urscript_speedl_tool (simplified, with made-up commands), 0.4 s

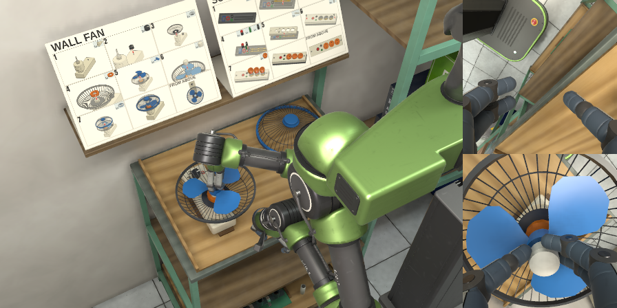R -52 1283 971, 0 100 0, -24 0 -97, 18, tips 0 -17 144, 12 10 144, -12 26 147. L 104 1356 811, 19 98 11, -85 11 51, 51, tips 0 35 146, 12 -34 147, -12 -34 146. Base. Camera 2354, -1 77 64, 100 1 0

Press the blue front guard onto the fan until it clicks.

right: speedl(in_tool([-0.001, -0.001, 0.000, 0.00, 0.00, 0.00]), a=5)
right: rq_move(174)
right: set_thumb([0.000, -0.034, 0.002])
right: set_index([0.000, 0.045, 0.005])
right: set_middle([0.000, 0.026, -0.001])
left: speedl(in_tool([0.000, 0.001, 0.000, 0.00, 0.00, 0.00]), a=5)
left: rq_move(151)
left: set_thumb([0.000, 0.000, 0.000])
left: set_index([0.000, 0.000, 0.000])
left: set_middle([0.000, 0.000, 0.000])
set_base([0.000, 0.000, 0.000])
